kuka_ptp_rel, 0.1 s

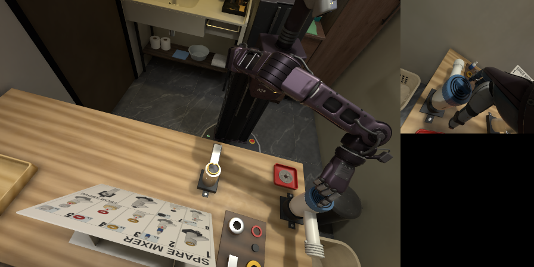R joints 121 -7 -115 69 92 -79 96, 567 92 195, 0 0 -100, 91 -41 0, 61, tips 13 -10 103, 13 89 104, 5 37 62, -9 34 55, -18 33 50. Torso joints 554. Base. Camera 763 -305 693, -57 3 -82, -8 99 10

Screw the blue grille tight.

PTP_REL {A1 1.13, A2 1.64, A3 -0.07, A4 4.66, A5 -0.55, A6 1.44, A7 0.96}
GRIP(60.9)
